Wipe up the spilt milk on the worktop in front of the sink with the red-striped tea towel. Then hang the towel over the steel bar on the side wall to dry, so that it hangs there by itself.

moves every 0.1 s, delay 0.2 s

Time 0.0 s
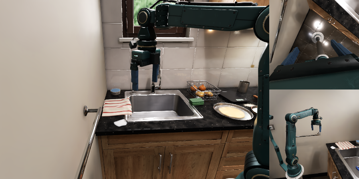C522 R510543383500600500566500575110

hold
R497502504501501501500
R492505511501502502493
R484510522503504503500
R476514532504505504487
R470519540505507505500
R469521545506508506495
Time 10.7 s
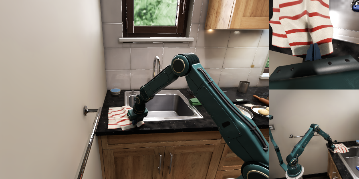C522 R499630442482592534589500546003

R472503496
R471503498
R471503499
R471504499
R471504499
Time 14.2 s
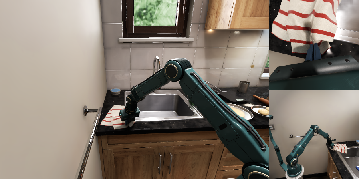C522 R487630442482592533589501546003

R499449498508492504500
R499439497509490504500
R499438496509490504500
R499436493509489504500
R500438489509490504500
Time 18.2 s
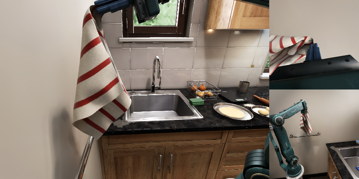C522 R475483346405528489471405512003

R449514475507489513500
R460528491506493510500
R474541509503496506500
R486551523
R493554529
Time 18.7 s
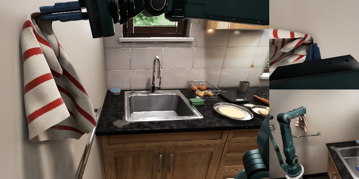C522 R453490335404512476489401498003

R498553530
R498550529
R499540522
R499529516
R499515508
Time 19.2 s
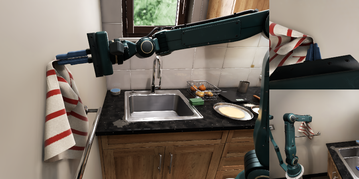C522 R450514348404510475490401498003

R499506504
hold
hold
hold
hold
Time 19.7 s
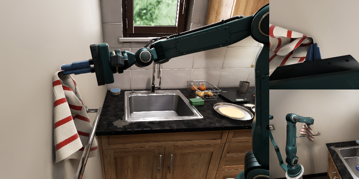C522 R450520351404510475490401498003

hold
hold
hold
hold
hold
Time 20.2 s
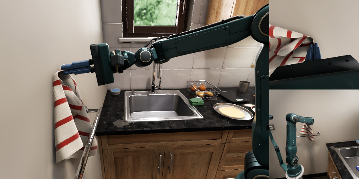C522 R450520351404510475490401498003

hold
hold
hold
hold
hold
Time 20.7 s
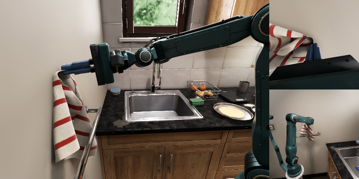C522 R450520351404510475490401498003

hold
hold
hold
hold
hold
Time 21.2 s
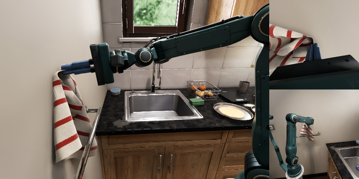C522 R450520351404510475490401498003

hold
hold
hold
hold
R509501501501500498500
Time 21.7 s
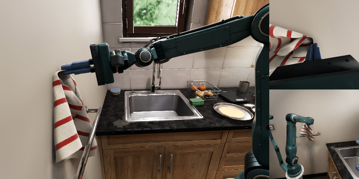C522 R450520351404510475490401498003

R518502503502500497500
R531502505502500494500
R538503506502500493500
R543503506502500491500
R542506507502500491500
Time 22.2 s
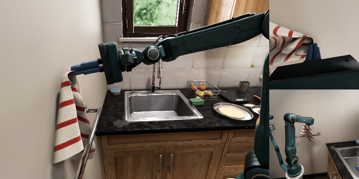C522 R458521352404516476485401496003

R539514508502500490500
R533523509503499490500
R523534509503499490500
R513541509503500490500
R506545508502500490500
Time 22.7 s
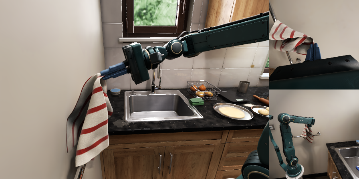C522 R476527356408531477470405492003

R504545508502500491500
R504545508502500491500
R503544507502500491500
R502542505502500491500
R500541504502500492500
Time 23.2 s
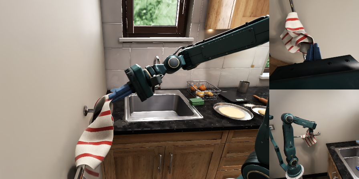C522 R480549360414545478456411489003

R500540504503500493500
R500540503503500492500
R500539503502500492500
R500539503502500492500
R500534503502500494500
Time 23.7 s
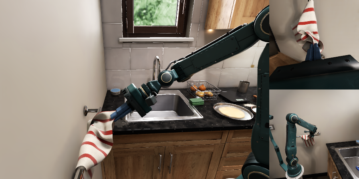C522 R480568362421557480445418485003

R500527502502501495500
R500515502
R500507500500500498500
hold
hold
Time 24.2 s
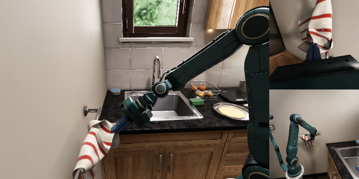C522 R480581363425564481438423484003

hold
hold
hold
hold
hold
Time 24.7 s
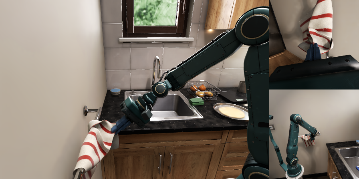C522 R480581363426564481438423484003

hold
hold
hold
hold
hold
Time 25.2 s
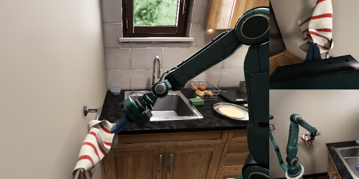C522 R480581363426564481438423484003

hold
hold
hold
hold
hold
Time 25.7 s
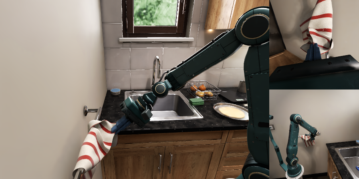C522 R480581363426564481438423484003

hold
hold
hold
hold
hold
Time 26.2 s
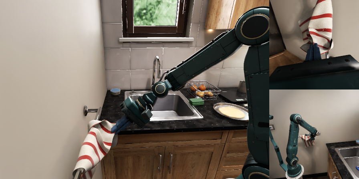C522 R480581363426564481438423484003

hold
hold
hold
R500500500500500500540
R500500500500500500540
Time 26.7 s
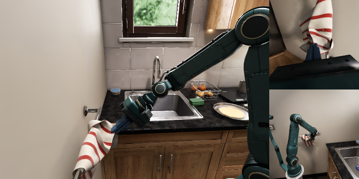C522 R480581363426564481438423484003

R500500500500500500540
R500500500500500500537
hold
hold
hold
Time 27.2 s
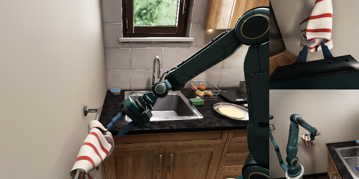C522 R480581363426564481438423484045

R505497502
R513493504500500499500
R522487506500500498500
R528482508501500498500
R529477509501500498500
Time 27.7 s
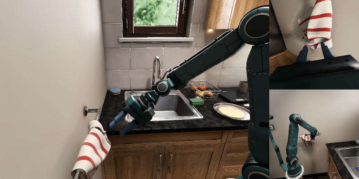C522 R483580364426565481437424484045

R528472512
R525464515500500499500
R524456518
R522452518
R521453518
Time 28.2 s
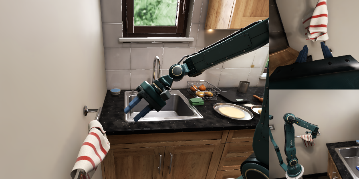C522 R496566369428567482435425483045

R516462515
R512471512
R506483507
R503493503
hold
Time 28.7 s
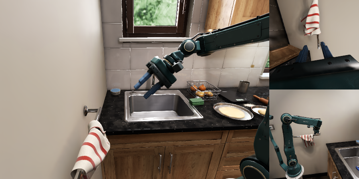C522 R504547376428567482435426483045

hold
hold
hold
hold
hold
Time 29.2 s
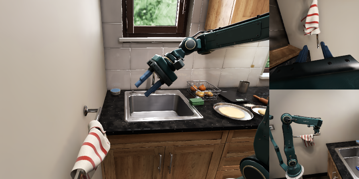C522 R505546377428567482435426483045

hold
hold
hold
hold
hold
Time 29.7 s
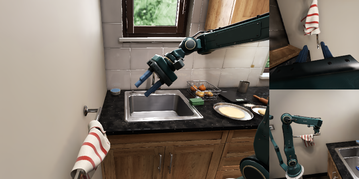C522 R505546377428567482435425483045

hold
hold
hold
hold
hold
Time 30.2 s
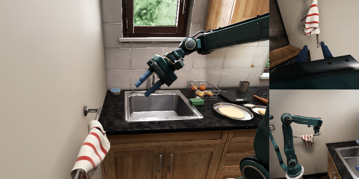C522 R505546377428567482435425483045

hold
hold
hold
hold
hold
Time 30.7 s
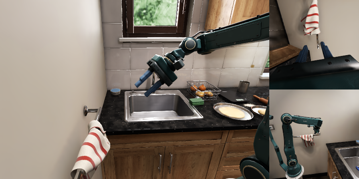C522 R505546377428567482435425483045

done
